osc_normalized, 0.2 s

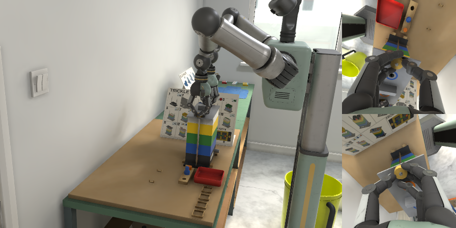R 401 -95 289, 1 0 -100, -94 33 -1, 19, tips 0 -15 144, 23 14 146, 0 22 147, -23 2 142. L 396 119 288, 0 -1 -100, 97 24 0, 20, tips 0 14 143, 23 0 139, 0 -23 147, -23 -13 145. Base. Camera 105 1603 739, 26 -92 -29, -96 -29 4

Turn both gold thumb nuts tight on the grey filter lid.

[0.010, -0.007, 0.000, 0.000, 0.010, -0.292, 0.93, 0.000, -0.012, 0.005, 0.000, 0.009, 0.003, 0.000, 0.000, 0.000, 0.000, 0.000, 0.000, -0.001, 0.000, -0.005, 0.009, 0.001, -0.297, 0.93, 0.000, 0.000, 0.000, 0.000, 0.000, 0.000, 0.000, 0.000, 0.000, 0.000, 0.000, 0.000, 0.000, 0.000, 0.000]
